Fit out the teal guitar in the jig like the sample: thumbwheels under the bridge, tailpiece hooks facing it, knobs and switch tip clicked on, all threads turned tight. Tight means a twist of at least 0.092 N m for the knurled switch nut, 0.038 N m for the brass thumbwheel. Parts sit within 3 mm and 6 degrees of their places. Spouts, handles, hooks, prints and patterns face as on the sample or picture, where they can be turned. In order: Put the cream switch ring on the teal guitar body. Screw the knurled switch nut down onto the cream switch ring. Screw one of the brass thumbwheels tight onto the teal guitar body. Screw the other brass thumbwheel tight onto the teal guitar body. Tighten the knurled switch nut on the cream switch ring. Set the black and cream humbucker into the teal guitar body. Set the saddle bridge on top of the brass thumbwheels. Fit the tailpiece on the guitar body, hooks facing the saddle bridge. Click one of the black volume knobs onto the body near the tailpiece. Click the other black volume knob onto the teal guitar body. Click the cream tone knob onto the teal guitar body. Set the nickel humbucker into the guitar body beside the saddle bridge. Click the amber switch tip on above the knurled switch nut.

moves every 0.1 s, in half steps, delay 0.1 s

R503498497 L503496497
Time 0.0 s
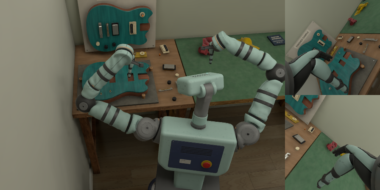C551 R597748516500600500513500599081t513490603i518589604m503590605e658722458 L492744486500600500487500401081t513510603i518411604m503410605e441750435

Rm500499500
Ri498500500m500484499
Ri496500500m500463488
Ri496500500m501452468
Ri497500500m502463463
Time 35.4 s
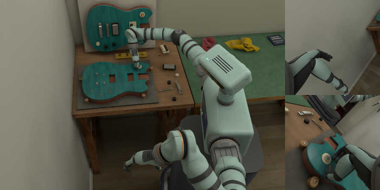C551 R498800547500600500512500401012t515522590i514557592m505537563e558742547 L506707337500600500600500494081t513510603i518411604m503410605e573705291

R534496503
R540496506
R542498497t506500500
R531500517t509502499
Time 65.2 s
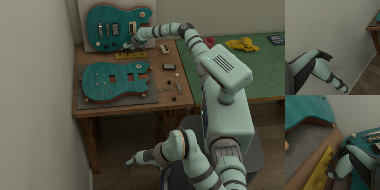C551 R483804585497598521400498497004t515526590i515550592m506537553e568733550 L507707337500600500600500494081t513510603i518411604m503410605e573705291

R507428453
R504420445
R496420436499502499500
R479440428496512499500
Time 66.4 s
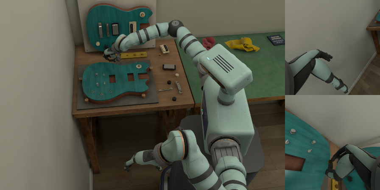C551 R458782540505599513409499541004t515527590i515550592m506537553e551724543 L506707337500600500600500494081t513510603i518411604m503410605e573705291

R457538446496524501500
R480554472497516500500
R497558492500510500500
R503534500
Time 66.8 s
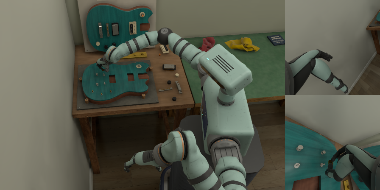C551 R450792530508599510417501555004t515527590i515550592m506537553e537730534 L506707337500600500600500494081t513510603i518411604m503410605e573705291

R503510503t499504499
hold
R503496500
hold
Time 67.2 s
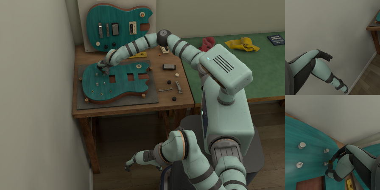C551 R450795530507599510417500556005t515526590i515549592m506537553e536732533 L507707337500600500600500494081t513510603i518411604m503410605e573705291

R501500499
R501504499
R501508499
R503512500
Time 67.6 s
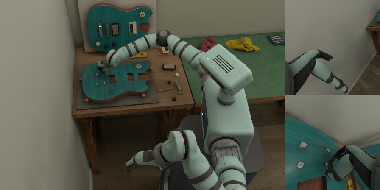C551 R450796530507599510417500556005t514526590i515549592m506537553e536733533 L506707337500600500600500494081t513510603i518411604m503410605e573705291

R503514500
R503518500
R503518500
Rt501503499i501495498
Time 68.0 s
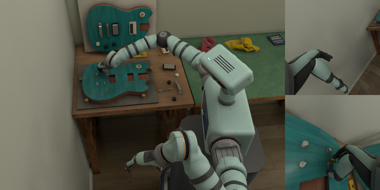C551 R450799530507599510417500556001t514529589i516547590m506537553e535734532 L507707337500600500600500494081t513510603i518411604m503410605e573705291

Rt501503499i501496499
hold
Rt501503499i501496499
Ri500495499
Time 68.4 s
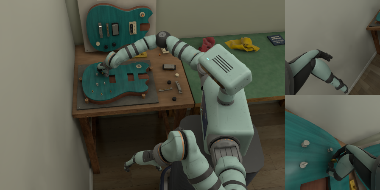C551 R449799530507599510417500556000t515531589i516546590m506537553e535734532 L506707337500600500600500494081t513510603i518411604m503410605e573705291

R503496500
Rt500502500i500495498
R504498501
hold
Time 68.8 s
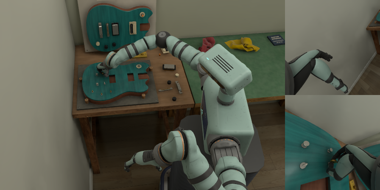C551 R449799530507599510417500556000t515531589i516545591m506537553e535734532 L506707337500600500600500494081t513510603i518411604m503410605e573705291

hold
R504496501
hold
R504494501
hold
R504492501
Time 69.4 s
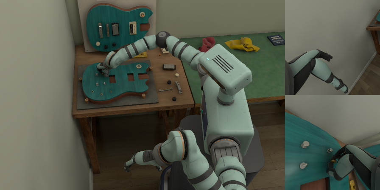C551 R449799530507599510417500556000t515531589i516545590m506537553e535734532 L506707337500600500600500494081t513510603i518411604m503410605e573705291

hold
R504492501t500504498i501494497
R504490501
R504490501
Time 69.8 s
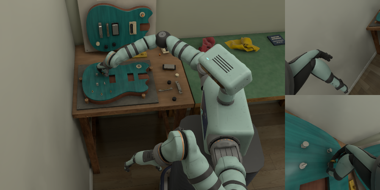C551 R449799530508599510417500556000t515531590i516545591m506537553e535734532 L506707337500600500600500494081t513510603i518411604m503410605e573705291

R506488503i501494497
R506486503
R506486500
Rt500505498i501494497
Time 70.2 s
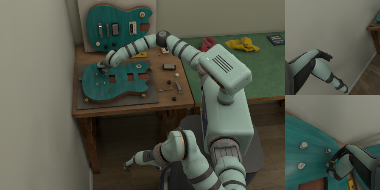C551 R449797530507599510417500556000t515531589i516544590m506537553e536733533 L506707337500600500600500494081t513510603i518411604m503410605e573705291

Rt500503500i501497499
hold
hold
Ri500496498
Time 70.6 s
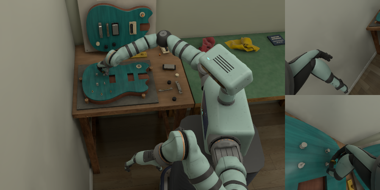C551 R450796530507599510417500556000t514531590i517543591m506537553e536733533 L506707337500600500600500494081t513510603i518411604m503410605e573705291

hold
R504496501
R503496503
hold
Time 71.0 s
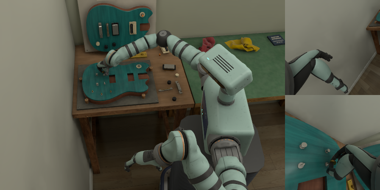C551 R450796530507599510417500556000t514531590i516543591m506537553e536733533 L506707337500600500600500494081t513510603i518411604m503410605e573705291

hold
R500498514497500503500
R499498530493500504500
R497500537493500504500
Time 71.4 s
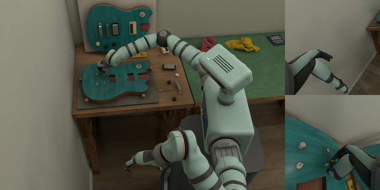C551 R449796531507599510417500556000t514531590i516543591m506537553e536733533 L506707337500600500600500494081t513510603i518411604m503410605e573705291

R497500537494500506500
R497498537493500507500
R497498537493500507500
R497500531494500506500
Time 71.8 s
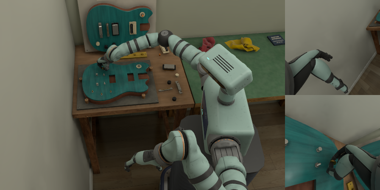C551 R448797539503600504417500556000t514531590i516543591m506537553e538735535 L506707337500600500600500494081t513510603i518411604m503410605e573705291

R499504524494500503500
R500508514497500503500
R500510506
R501512501
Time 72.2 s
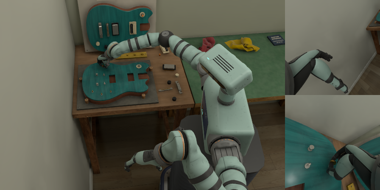C551 R447798544500600500417500556000t514531590i516543591m506537553e539736536 L506707337500600500600500494081t513510603i518411604m503410605e573705291

R503512500
hold
hold
hold
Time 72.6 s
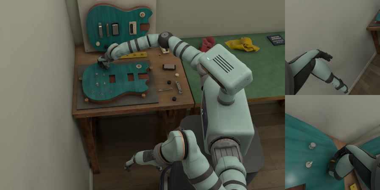C551 R447801545500600500417499556000t514531590i516543591m506537553e539738536 L506707337500600500600500494081t513510603i518411604m503410605e573705291

Rt500502499i500498499
Rt500501500i500499500
R504498499t500499500i500501500
Rt500498500i500502500
R503498500t500497500i500503500
Rt500497500i499503500
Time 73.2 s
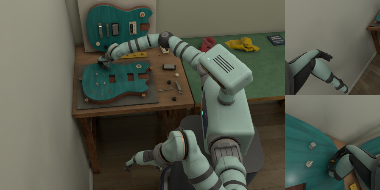C551 R447801545500600501417499556000t514530590i516545591m506537553e539738536 L507707337500600500600500494081t513510603i518411604m503410605e573705291

Rt500491501i498512500m500499504
Rt500487500i498516499m500499506
Rt500486500i498516499m500499507
Rt500489500i499507500m500500505
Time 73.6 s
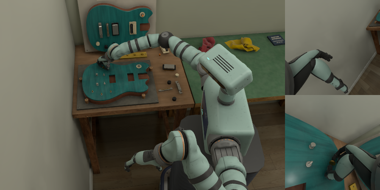C551 R447801545500600501417499556014t514520590i514557591m506536557e539738536 L506707337500600500600500494081t513510603i518411604m503410605e573705291

R504498499i500499501m500500504
R506498497t500497500
R507498496t499497500i500499501
R507498496t499503500i500498500
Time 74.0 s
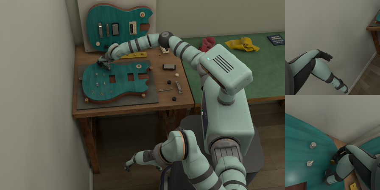C551 R448801544500600501417499556022t514513590i514559591m506536562e539737536 L506707337500600500600500494081t513510603i518411604m503410605e573705291

R508496497i500499500
R508494497t500504500
R507492496t501503500
R507492496t501504500
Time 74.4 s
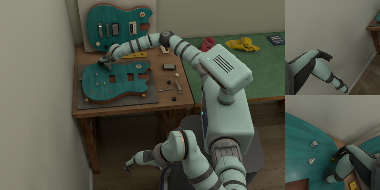C551 R449801544500600501417499556019t513516590i514559591m506536562e541737537 L506707337500600500600500494081t513510603i518411604m503410605e573705291

R507492496t500502500i500497500
R507492496t500502500i500499500
R507494496i500499500
R508494497t501502500i500501500
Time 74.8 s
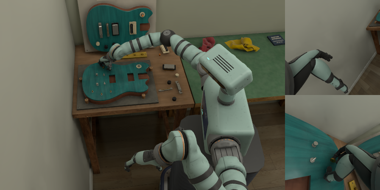C551 R450800543500600501417499556015t514519590i514557591m506536562e542736538 L506707337500600500600500494081t513510603i518411604m503410605e573705291

R508494497t500501500i500501500
hold
R501492499
R499484501
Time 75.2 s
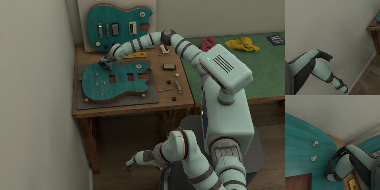C551 R451799542500600501417499556014t514520590i514558591m506536562e543735538 L507707337500600500600500494081t513510603i518411604m503410605e573705291

R496480504
R496480504
R497484503
hold
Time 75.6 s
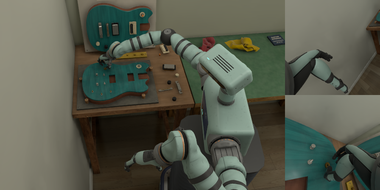C551 R450796543500600500417499556014t514520590i514558591m506536562e542734538 L506707337500600500600500494081t513510603i518411604m503410605e573705291

hold
hold
R503510500
R504524501
R506524500
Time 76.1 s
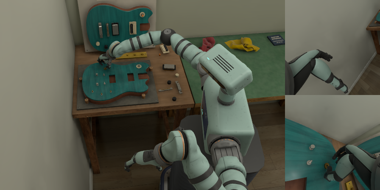C551 R450796543500600500417499556014t514520590i514558591m506536562e542735538 L507707337500600500600500494081t513510603i518411604m503410605e573705291

R506516500
R503506500
R503500500
hold
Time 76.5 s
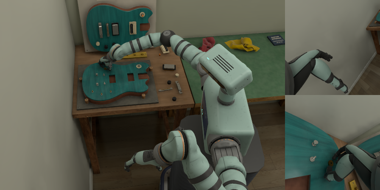C551 R450801543500600500417499556014t514520590i514558591m506536562e542737538 L506707337500600500600500494081t513510603i518411604m503410605e573705291

hold
Rt500503500i500497500
Rt501505500i501495500
hold
Ri501495500
Rt500502500i500495500
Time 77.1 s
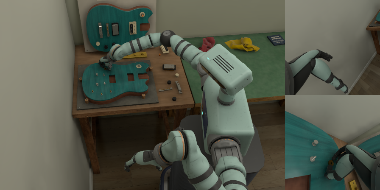C551 R450801543500600500417499556009t514524590i515554591m506536562e542737538 L506707337500600500600500494081t513510603i518411604m503410605e573705291

Ri500495500
Ri500497500
Rt500500499i500499499
Rt500502498i500497498m500500498
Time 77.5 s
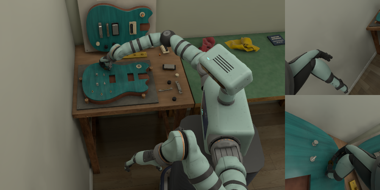C551 R450801543500600501417499556006t514525591i515550592m506536562e542737538 L506707337500600500600500494081t513510603i518411604m503410605e573705291

Rm500500497
R503494500t501504499i501496499
R503478500i501495498m500500497
R501458499t500505499m500500497e500476500
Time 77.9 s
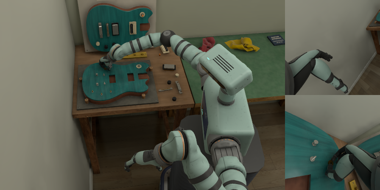C551 R450801543500600501417499556005t515525590i515550592m506536559e542737538 L506707337500600500600500494081t513510603i518411604m503410605e573705291

R501436499t500506498i501494497
R501424496m500500497
R501432470499500499500
R500452446
